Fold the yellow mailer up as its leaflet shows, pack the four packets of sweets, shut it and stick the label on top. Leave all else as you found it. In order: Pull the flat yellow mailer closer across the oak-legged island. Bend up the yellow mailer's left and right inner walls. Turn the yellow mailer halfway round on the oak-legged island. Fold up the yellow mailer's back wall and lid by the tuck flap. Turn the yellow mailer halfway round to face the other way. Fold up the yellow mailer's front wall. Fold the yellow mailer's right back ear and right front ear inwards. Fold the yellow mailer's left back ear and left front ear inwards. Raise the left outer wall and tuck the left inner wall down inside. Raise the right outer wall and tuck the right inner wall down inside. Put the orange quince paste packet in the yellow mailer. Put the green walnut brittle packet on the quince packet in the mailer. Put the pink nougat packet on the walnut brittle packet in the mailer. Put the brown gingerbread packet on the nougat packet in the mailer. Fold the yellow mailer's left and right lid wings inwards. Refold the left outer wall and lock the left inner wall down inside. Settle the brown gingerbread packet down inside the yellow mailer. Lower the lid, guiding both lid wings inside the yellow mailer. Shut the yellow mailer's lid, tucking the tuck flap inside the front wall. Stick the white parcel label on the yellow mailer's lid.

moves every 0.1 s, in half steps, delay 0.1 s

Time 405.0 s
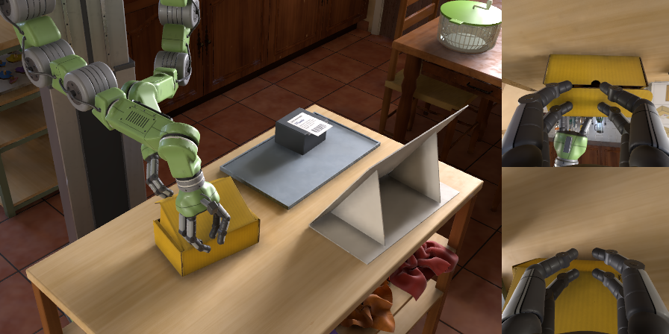C536 R482744512524596488420513441020t518482646i518518646m482518647r482482647e410680572 L461738553542568440582500557040t518528646i518472647m482472646r482528646e446714664

L515482479
L515494479t500495499
L511506484t500498500i500501500m500501500r500499500
L507510490i500497500m500498501r500502501
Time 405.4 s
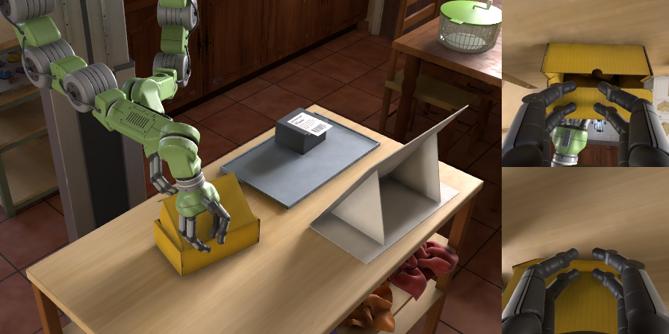C536 R482744512524596488420513441020t518482646i518518646m482518647r482482647e410680572 L463736549542568440582500557028t518524645i518480645m482479644r482521644e446713661

Lt500504501i500492501m500492502r500508502
Lm500491503r500509503
Li500495501m500489503r500511503
Li500498501m500490503r500510503
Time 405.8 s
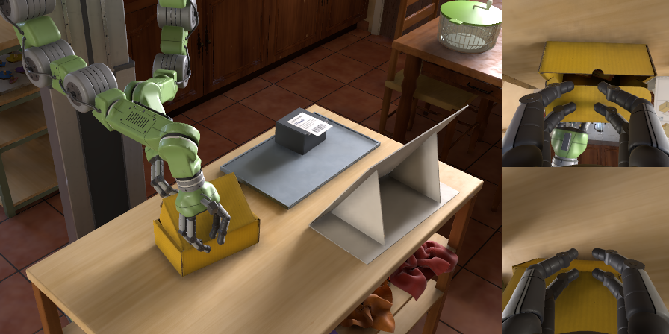C536 R482744512524596488420513441020t518482646i518518646m482518647r482482647e410680572 L463737549542568440582500557038t518527646i518473646m482475646r482525646e446714660

Lm500491503
Lm500492502r500507502
Lr500505501
hold
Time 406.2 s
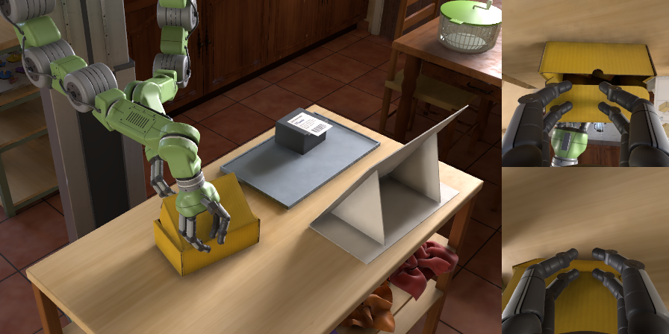C536 R482744512524596488420513441020t518482646i518518646m482518647r482482647e410680572 L463737549542568440582500557040t518527646i518472647m482471647r482530648e446714660

L502502497m500495501r500503500
L502508497m500496501
L503514495r500502500
L503518495m500497500r500500499
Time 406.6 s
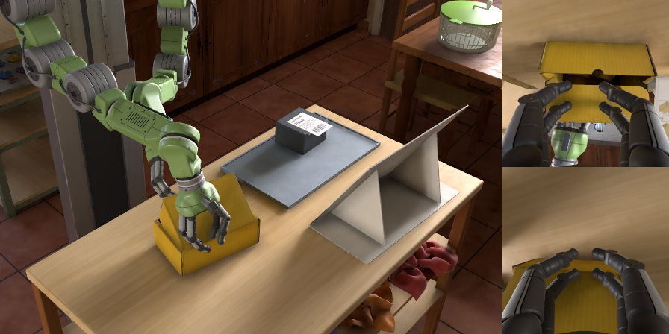C536 R482744512524596488420513441020t518482646i518518646m482518647r482482647e410680572 L464738548542568440582500557040t518527646i518472647m482470647r482532647e446714660

L503518495
L502518497r500499499
L501516498m500498501r500498500
Lr500497500
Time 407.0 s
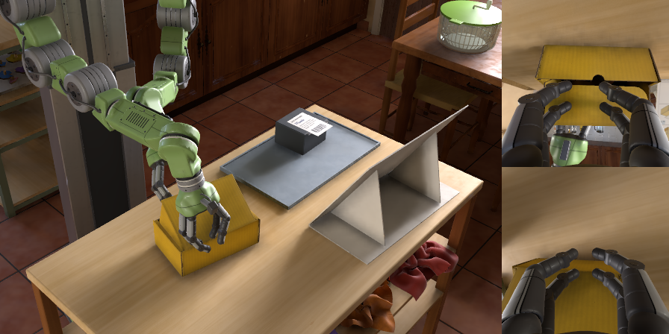C536 R482744512524596488420513441020t518482646i518518646m482518647r482482647e410680572 L464741548542568440582500557040t518527646i518472647m482470646r482531646e446714661

Lm500499501
Lr500498500
hold
L503504500m500500501
L500512503
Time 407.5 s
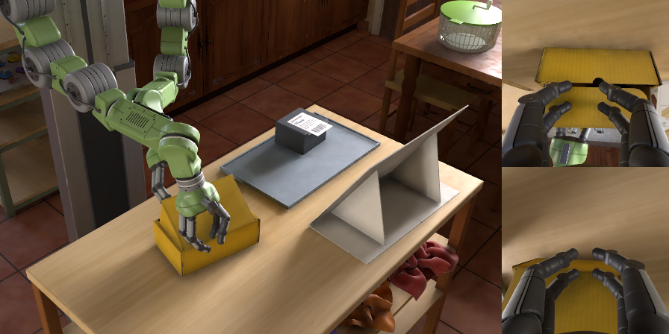C536 R482744512524596488420513441020t518482646i518518646m482518647r482482647e410680572 L464742548542568440582500557040t518527646i518472647m482470647r482528647e446714661

L497520505
L495522507m500501500
Rm500506502 L494522508
L494520508
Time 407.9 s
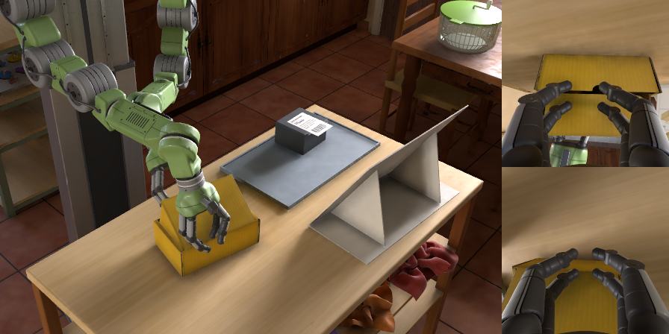C536 R482744512524596488420513441020t518482646i518518646m482518647r482482647e410680572 L463746549542568440582500557040t518527646i518472647m482471647r482528647e446715663

L494518508
hold
L499504502
hold
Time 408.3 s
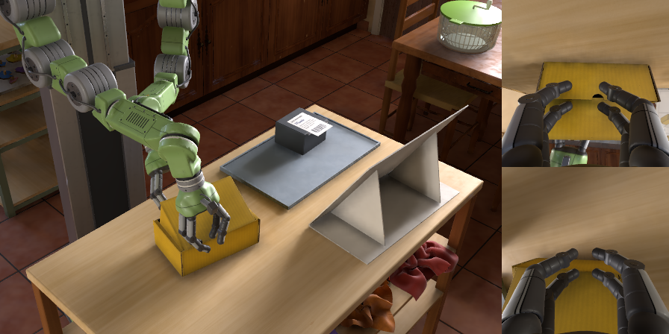C536 R482744512524596488420513441020t518482646i518518646m482518646r482482647e410680572 L462749550542568440582500557040t518527646i518472647m482472647r482528647e446716664

Lm500501500
R497510505
R497502505
R494492508
R490486515
R484484523
R482486529m500501500
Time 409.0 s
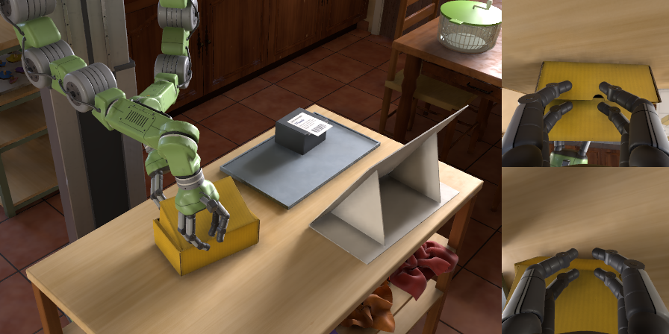C536 R480742514524596489420513441020t518482646i518518646m482523648r482482647e408680574 L462749550542568440582500557040t518527646i518472647m482472647r482528647e446716664

R485488528500500503500m500499500
R487492530499502504500m500498499
R488494531499502504500m500498499
R487498532499502504500m500498499
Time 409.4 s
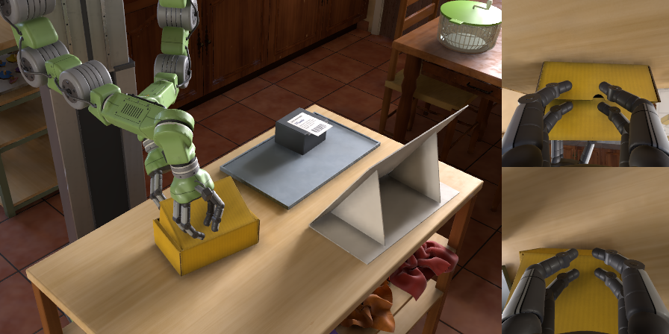C536 R478739519523597487420511442020t518482646i518518646m482521647r482482647e405681579 L462749550542568440582500557040t518527646i518472647m482472647r482528647e446716664

R487502532499500504500m500498500
R486504534499500504500
R488504531m500499500
R491504520 Lm500499500
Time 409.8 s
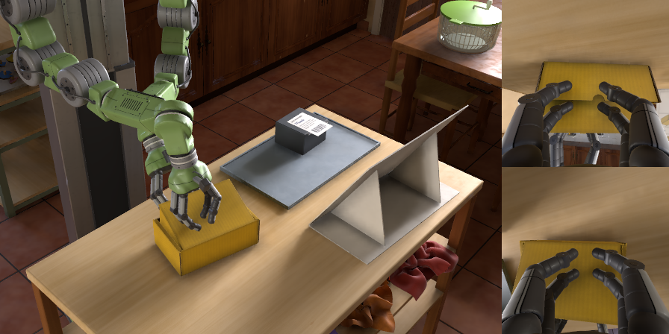C536 R475738525520597486419509442020t518482646i518518646m482518646r482482647e402683584 L462749550542568440582500557040t518527646i518472647m482473646r482528647e446716664

hold
hold
L500498500m500499501
Rm500501501 L497496505
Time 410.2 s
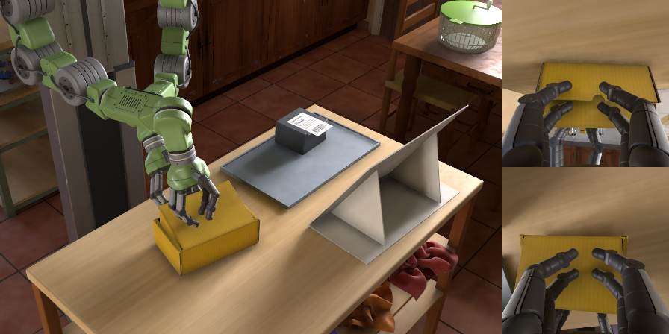C536 R474738527520597486419508442020t518482646i518518646m482517646r482482647e402683584 L462749551542568440582500557040t518527646i518472647m482473646r482528647e446716664

L493494510m500498501
L491494513
R500504503 L491492516m500499500
R500504503m500502501 L499476522
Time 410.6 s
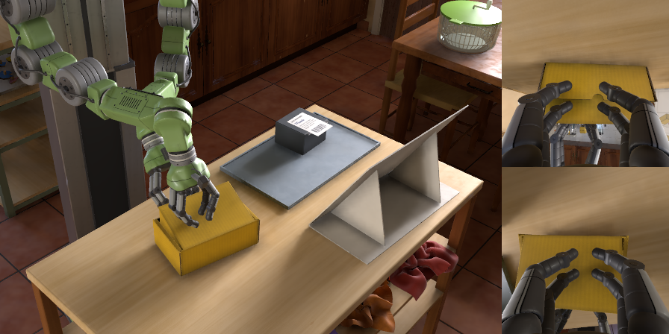C536 R474739527520597487419508442020t518482646i518518646m482517646r482482647e402683584 L461748553542568440582500557040t518527646i518472647m482471647r482528647e446715666

R499506504 L509458526
R499506504497502500500 L519452528503500502500
R498506503 L528456530507500505500m500501500
R498506503499500502500m500501501 L536464528511500508500
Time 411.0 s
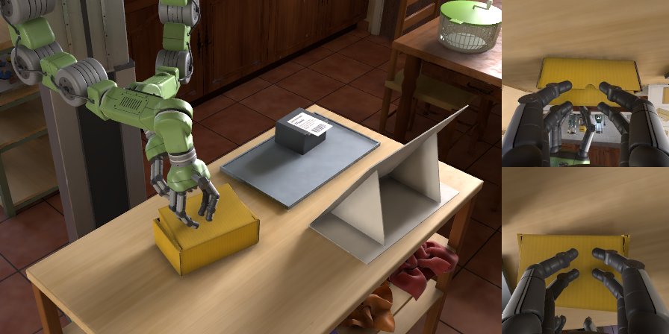C536 R474740527519597485419508442020t518482646i518518646m482518647r482482647e402683585 L464739559540570441582500557040t518527646i518472647m482472647r482528647e447714670

R498508503 L543468525516500509500
R498508503 L546470525518500510500
R496508502499500502500e502514501 L546472525519498511500
R498506503 L546472525518498513500
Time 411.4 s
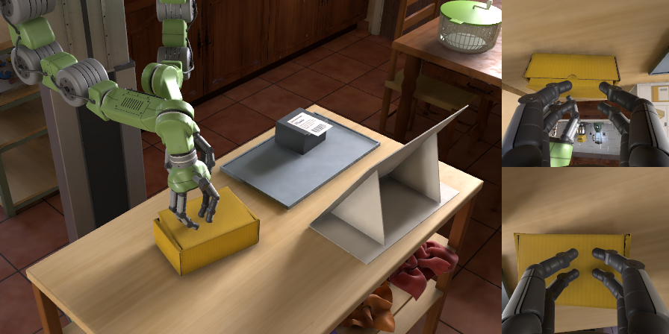C536 R474741528518597485419507442020t518482646i518518646m482518647r482482647e402684585 L473734564535578449583500556040t518527646i518472647m482472647r482528647e447710667

R498508503m500502501 L547472523518500513500
R498508503500502500500 L547472523519500511500
R498508503499502502500 L544474524518500510500
R498508503 L527484514510500507500
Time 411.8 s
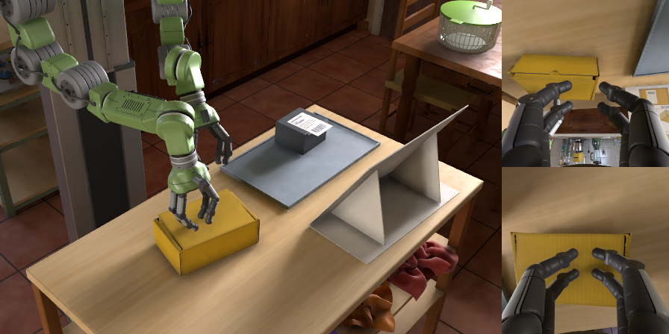C536 R474743528517597484418505443020t518482646i518518646m482518647r482482647e402685585 L484728570527588461583500556040t518527646i518472647m482472647r482528647e449706661

R498510503 L508494506
R498510503499500502500m500502500
R499508502
R499508502
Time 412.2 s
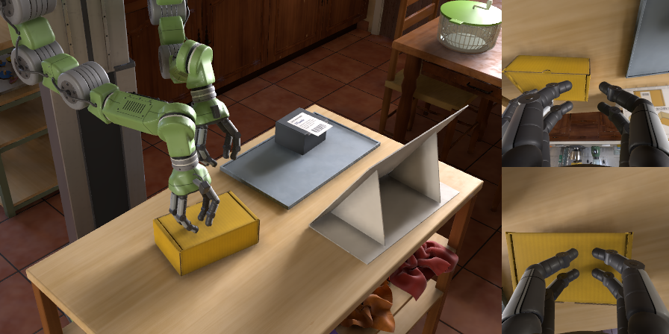C536 R474744528516597484418504443020t518482646i518518646m482518646r482482647e402686585 L485727570526589462583500556040t518527646i518472647m482472647r482528647e450705660

R499510502m500503501
hold
hold
R499498502 L517498514499472502500t500498501i500502500m500502500r500497500
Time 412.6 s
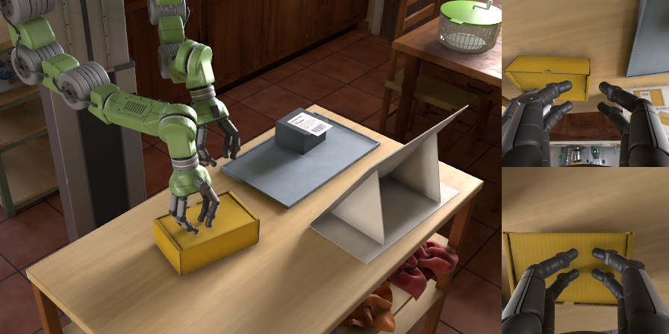C536 R474745528516597484418504442020t518482646i518518646m482518646r482482647e403686585 L485727570526589462582500557040t518527646i518472647m482472647r482528647e450705660

R498490503 L534496529496446502500t500498500i500505499m500506499r500495499
R499482502 L541496536493434503500t500499500i500502500m500502500r500498500
R499476502m500500501 L541496536493434503500t500499500
R499476502m500498500 L541496536494434501500e504494491
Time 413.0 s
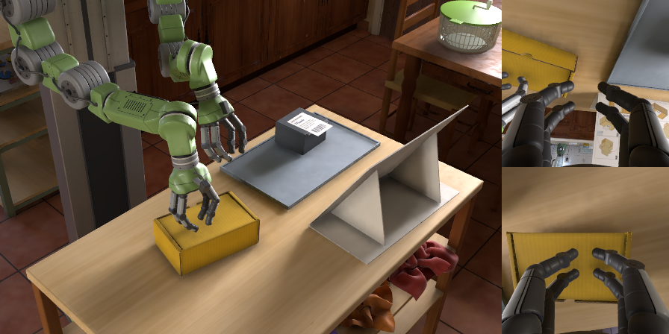C536 R474741528516597484418504443020t518482646i518518646m482520648r482482647e402685585 L495726578539589475545505589035t518526647i518475647m482475647r482525646e450704661

R497478500m500498499 L544496535494434501500m500499500e506494485
R498478499 L542496534493436503500e508490481
R498480499 L544496531493436503500
R496480499500500503500 L554498521493436500500
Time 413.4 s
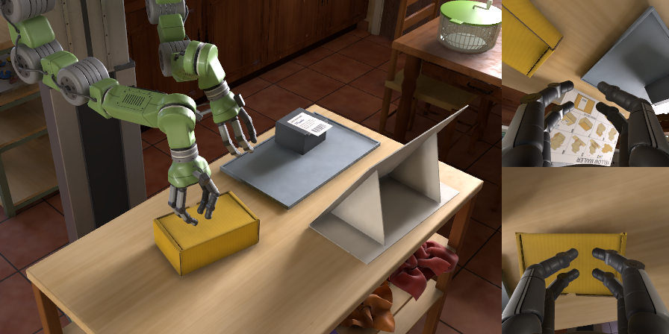C536 R474737528516597484418504443020t518482646i518518646m482518646r482482647e402682585 L503726585545589489504510599035t518525647i518475647m482475647r482526646e451702658

R494480498 L562496509490436493500
R495480494502500501500 L559496510486436488500
R491482491503500502500 L552496520486438485500
R489482492505500503500 L542496534485440482500
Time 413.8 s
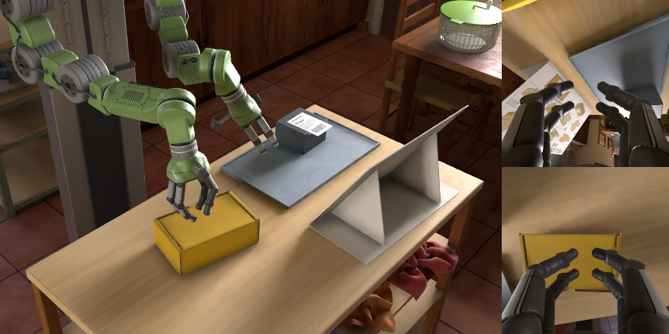C536 R472733526514598486418503443020t518482646i518518646m482518646r482482647e403680584 L518725589553584507455521587035t518525647i518475647m482474647r482526646e455699651

R489484492505500503500e509494484 L532496545485440482500
R488484489504502505500 L529496550485438482500
R488488489504502505500 L529496550485438482500
R486488488504500505500 L530496548485440480500
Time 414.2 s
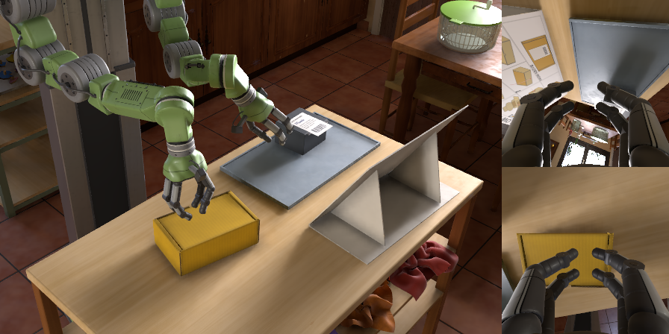C536 R470731524511599489418502443020t518482646i518518646m482518646r482482647e404678581 L525725599557579523425537555035t518525647i518475647m482474647r482526646e456699651

R486490488505500503500 L533498547484440477500
R486488488505500503500 L535498544484442474500
R486492488505500506500 L537496541483446469500
R486490488505500506500 L540496538483448466500
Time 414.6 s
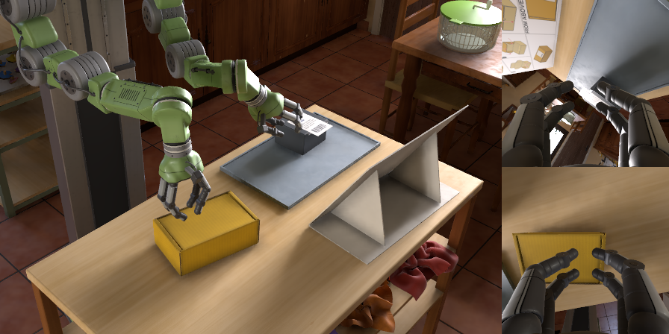C536 R467729521507599493418501443020t518482646i518518646m482518646r482482647e405675578 L533724609559571539420558516035t518525647i518475647m482474647r482526646e458699650

R486490488505500503500 L542498534484450464500
R486490488505500503500 L542498534482450463500
R486490488504500505500 L540498533482448463500
R485490487505500506500 L540498533482448463500
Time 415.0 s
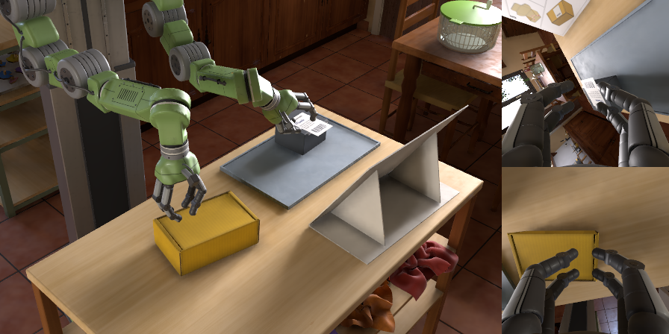C536 R465727519504600496418501443020t518482646i518518646m482518646r482482647e406672575 L542724616559562551436575483035t518525647i518475647m482474647r482526646e462699647

R485492487507500505500 L540504533484452464500
R486490488505500503500 L534536529487460469500
R487490491504500505500 L524564522491472479500
R490492493 L511550512495486489500
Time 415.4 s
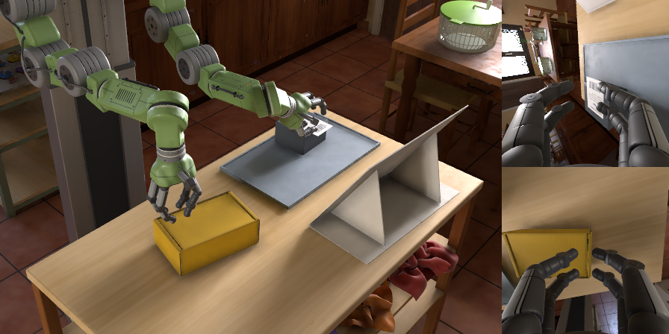C536 R462725516500600500418500443020t518482646i518518646m482518646r482482647e407668571 L550732622554555564463583459035t518525647i518475647m482474647r482526646e467700643

L500518503498496496500
hold
L496498502
hold
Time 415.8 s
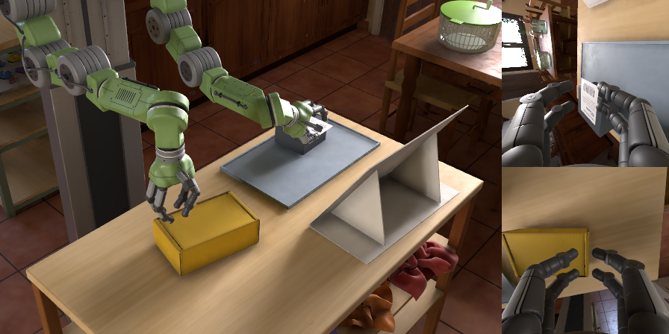C536 R462725516500600500418500443020t518482646i518518646m482518646r482482647e408668571 L549733622554555564465584458035t518525647i518475647m482474647r482526646e468701643

hold
R499500502
hold
hold
L496498502
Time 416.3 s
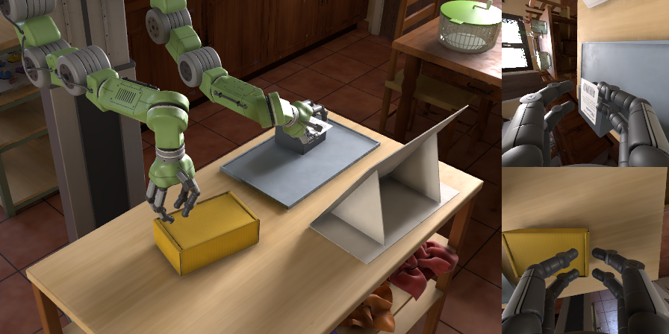C536 R462725516500600500418500443020t518482646i518518646m482518646r482482647e408668571 L550733622554555564464584458035t518525647i518475647m482474647r482526646e468701643

hold
hold
L504510505t500498500i500502500m500503500r500498500
L508524510t500495499i500507498m500508498r500493498
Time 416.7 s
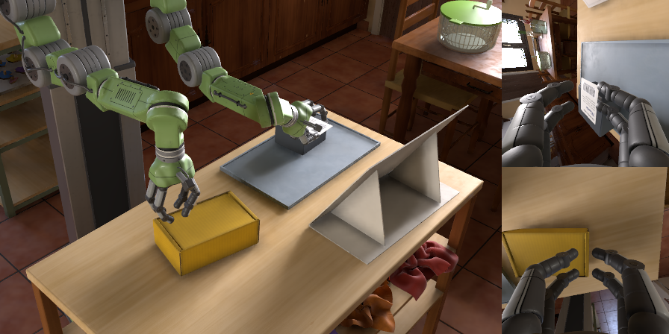C536 R462725516500600500418500443020t518482646i518518646m482518646r482482647e408668571 L550734622554555564464584458034t518525647i518475647m482475647r482525646e468701643

L510530514t500499500i500502500m500502500r500499500
L510530514t500495499i500507499m500507499r500494499
L510526514t500499501i500500501m500500501r500500501
L510526514t500498500i500503500m500503500r500497500
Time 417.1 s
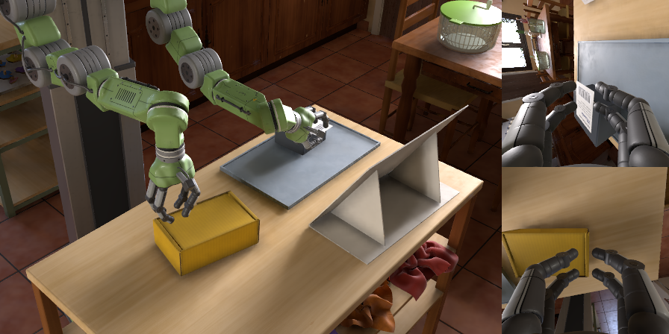C536 R462725516500600500418500443020t518482646i518518646m482518646r482482647e408668571 L553741626554555564464584458024t518520646i518480646m482481646r482521646e468703644

L512522518t500501501i500498501m500498501r500501501
L514520522
L517518521t500501500m500498500
L515516520
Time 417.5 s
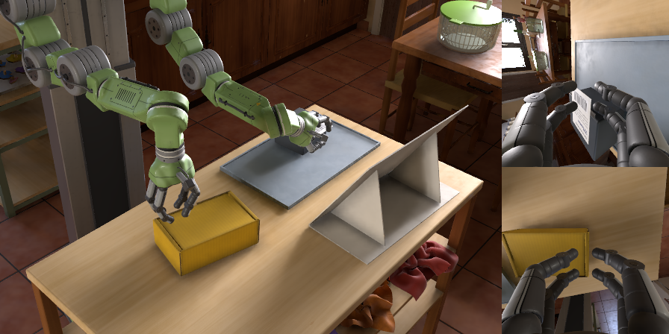C536 R462725516500600500418500443020t518482646i518518646m482518646r482482647e408668571 L556745629554555564464584458026t518521647i518479647m482480647r482521647e469704646

L508508513
hold
L499498502
hold
Lt500497500i500503500m500503500r500497500
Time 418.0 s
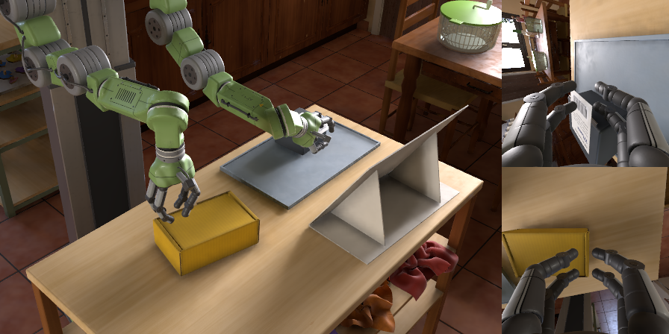C536 R462725516500600500418500443020t518482646i518518646m482518646r482482647e408668571 L557747631554555564464584458026t518521647i518479647m482479647r482521647e469705646

Lt500495500i500505500m500505500r500495500
Lt500495500i500505500r500495500
Lt500495500i500505500m500505500r500495500
Lt500495500i500505500m500505500r500495500
Lt500495500i500506500m500505500r500495500
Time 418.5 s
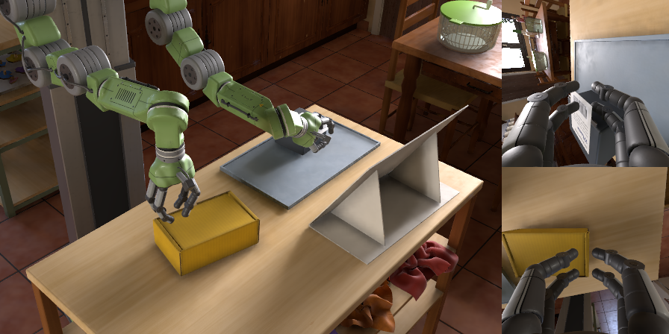C536 R462725516500600500418500443020t518482646i518518646m482518646r482482647e408668571 L557747631554555564464584458013t518514647i518485647m482485647r482515647e469705646

Lt500495500i500506500m500505500r500495500
Lt500495500i500506500m500505500r500495500
Lt500495500i500506500m500505500r500495500
Lt500495500i500506500m500505500r500495500
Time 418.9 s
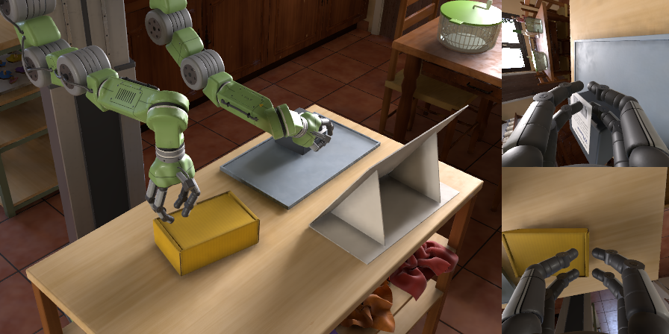C536 R462725516500600500418500443020t518482646i518518646m482518646r482482647e408668571 L557747631554555564464584458002t518509647i518491647m482490647r482510647e469705646

Lt500498500i500502500m500503500r500497500
Lt500497498i500506497m500506497r500494497
Li500505497m500505497r500496497
Li500505497
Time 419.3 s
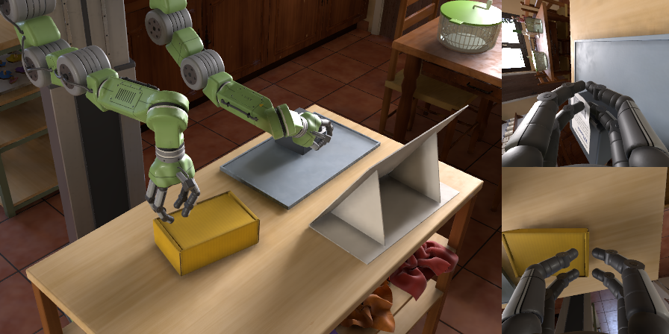C536 R462725516500600500418500443020t518482646i518518646m482518646r482482647e408668571 L557747631554555564464584458000t518507647i518494647m482492647r482506646e469704646

hold
L498498499r500497499
L509492491
L520484482
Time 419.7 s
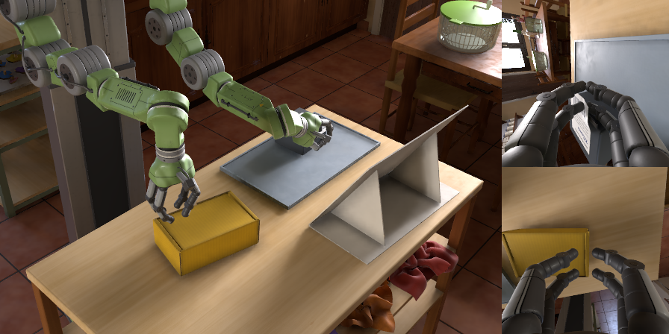C536 R462725516500600500418500443020t518482646i518518646m482518646r482482647e408668571 L558747631554555564464584459000t518507646i518494646m482492646r482506646e470704646

L527476475
L526476477
L522474479
L520472482t500498499i500504498
